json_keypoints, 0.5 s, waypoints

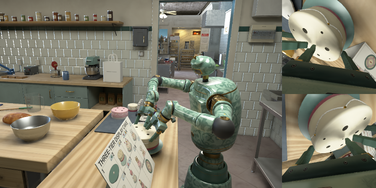R 541 131 130, 40 53 -74, -52 80 30, 103. L 494 254 129, 53 -22 -82, -14 93 -34, 85. Base. Camera 598 1285 637, -5 -97 -26, -100 5 1
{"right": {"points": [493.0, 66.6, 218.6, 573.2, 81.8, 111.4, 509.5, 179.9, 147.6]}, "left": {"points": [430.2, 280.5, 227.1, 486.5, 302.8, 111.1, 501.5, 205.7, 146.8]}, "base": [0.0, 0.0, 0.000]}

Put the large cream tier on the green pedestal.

{"right": {"points": [489.5, 71.5, 215.3, 566.5, 93.0, 108.1, 503.1, 185.1, 146.0]}, "left": {"points": [430.5, 277.7, 224.2, 489.2, 293.7, 109.3, 501.4, 201.5, 146.2]}, "base": [0.2, 0.1, 0.000]}
